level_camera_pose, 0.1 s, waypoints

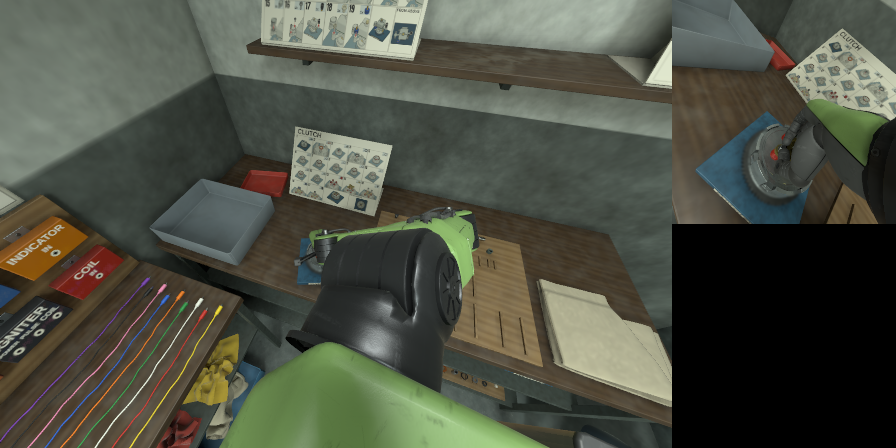R -61 674 398, -1 100 2, -25 -2 97, 1, tips 17 35 106, 19 56 108, 6 45 64, -10 43 57. Base. Head -66 52. Camera 767, 0 79 61, 100 0 0
R485668349499600502475498597001t500500500i500500500m500500500r500500500 B500500500 E500500

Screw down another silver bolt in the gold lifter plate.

R485668350499600503475497597006t500496500i500504500m500500501r500499500 E502500
